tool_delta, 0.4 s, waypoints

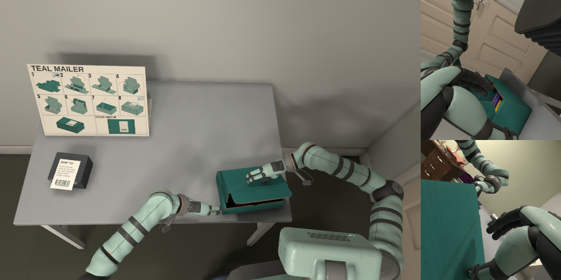R 234 1026 404, -44 89 -9, -87 -45 -19, 52, tips 12 7 104, 18 72 105, 4 71 106. L 64 1071 307, 30 92 25, -95 29 10, 66, tips 13 0 104, 18 -78 106, 4 -79 105. Base. Camera 1974, 6 88 48, 100 -7 0

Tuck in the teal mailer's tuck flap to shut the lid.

R499499500500500500501t501500500m500499500 L416534501500501500501t500500500i499500500m500499500 B500499500
